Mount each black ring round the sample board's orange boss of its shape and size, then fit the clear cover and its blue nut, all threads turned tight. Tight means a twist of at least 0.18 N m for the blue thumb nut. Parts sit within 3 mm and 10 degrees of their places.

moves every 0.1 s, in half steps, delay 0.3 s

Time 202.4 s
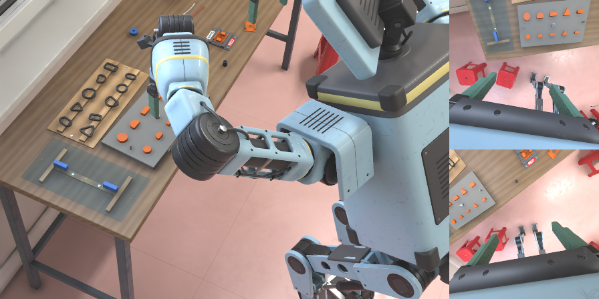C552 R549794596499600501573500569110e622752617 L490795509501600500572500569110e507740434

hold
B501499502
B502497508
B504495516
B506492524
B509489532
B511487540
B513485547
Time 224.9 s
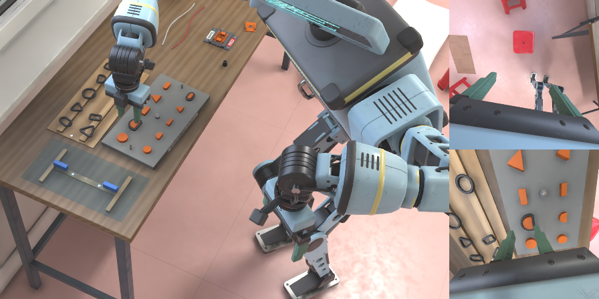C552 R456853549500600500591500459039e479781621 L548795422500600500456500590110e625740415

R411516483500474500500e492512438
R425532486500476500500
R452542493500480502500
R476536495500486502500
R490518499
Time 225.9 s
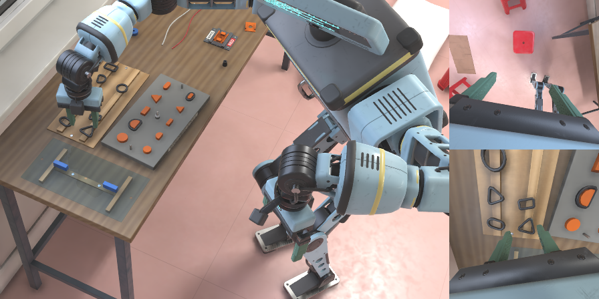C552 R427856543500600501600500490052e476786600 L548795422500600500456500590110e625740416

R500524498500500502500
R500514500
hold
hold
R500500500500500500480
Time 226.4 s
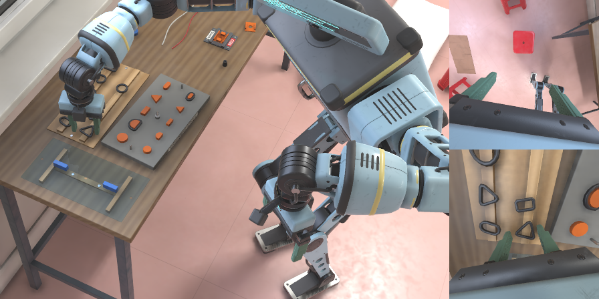C552 R428863543500600500600500490052e476789600 L548795422500600500456500590110e625740416

hold
hold
hold
hold
hold
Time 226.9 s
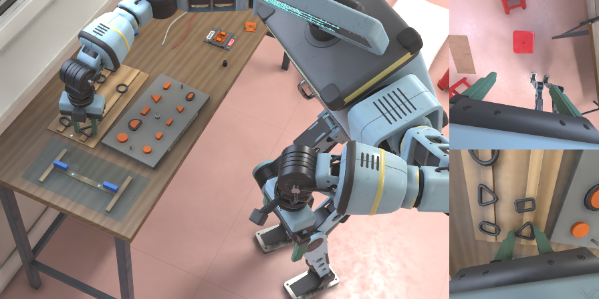C552 R428863543500600500600500490038e476789600 L548795422500600500456500590110e625740416

R508472506500504500500
R519446513500508500500
R538436528500512500500
R556446541500516498500
R567458548500518498500
R573474552500518498500e521474585
R577486556500516498500
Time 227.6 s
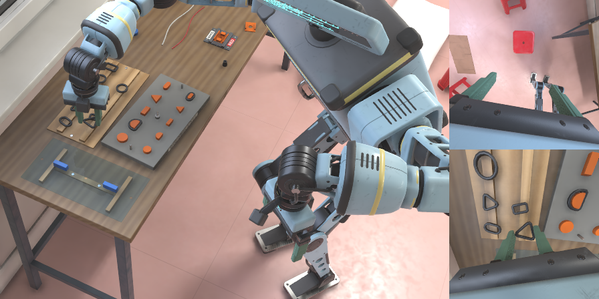C552 R434852547499600500599501483038e477782612 L548795422500600501456500590110e625740416

R581492557500518498500
R579500556500518498500
R577510556502516498500
R575520554502516498500
R573530550500516498500e533508556
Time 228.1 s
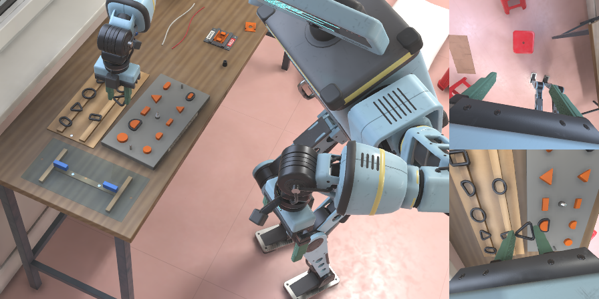C552 R455847562499600499594501467038e484779635 L548795422500600501456500590110e625740416

R554538539500514500500
R533538524500512500500
R517526511
hold
hold
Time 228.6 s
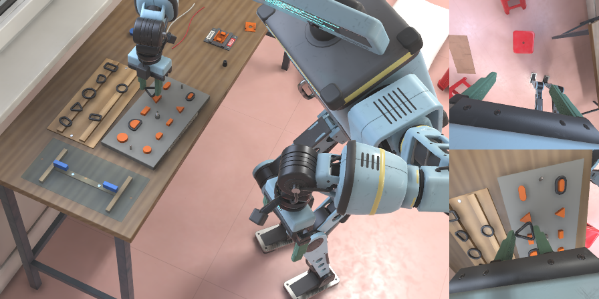C552 R472854575499600500589500454038e491782648 L548795422500600501456500590110e625740415

hold
hold
hold
R498500500
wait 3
R500514500
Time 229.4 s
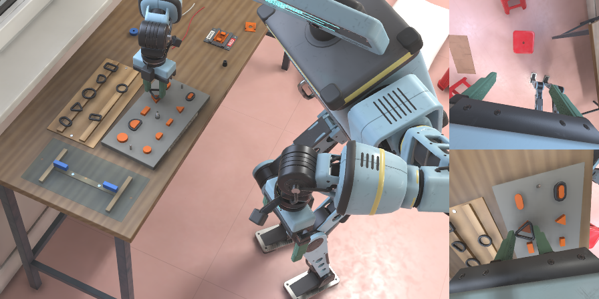C552 R473856575500600500588500452038e492782648 L548795422500600500456500590110e625740416

R500528500502502500500
R500530500
R500522500
hold
hold
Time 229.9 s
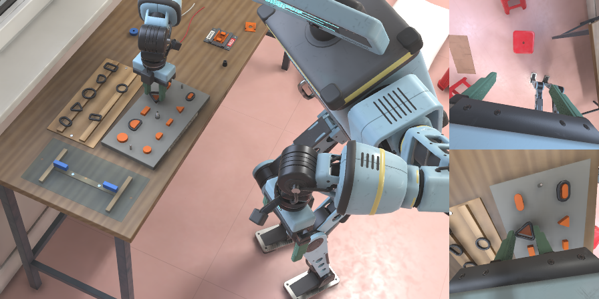C552 R473860575500600501588500452038e491783647 L548795422500600500456500590110e625740416

R500502500
hold
R500502500500500500510
R500502500500500500507
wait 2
R500496500
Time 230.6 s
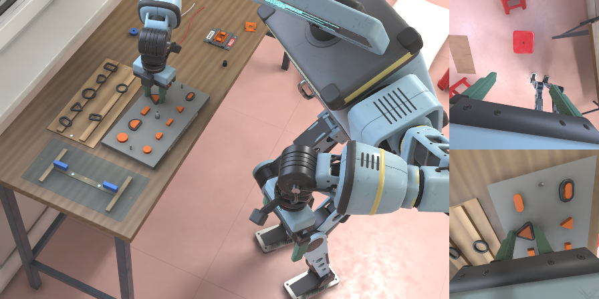C552 R473862575500600501588500452048e491784646 L548795422500600500456500590110e625740416

R492470502500496500500
R480442505500494500503
R455436517500490500500
R429450528500486500500
R416480533500484500500e500488500
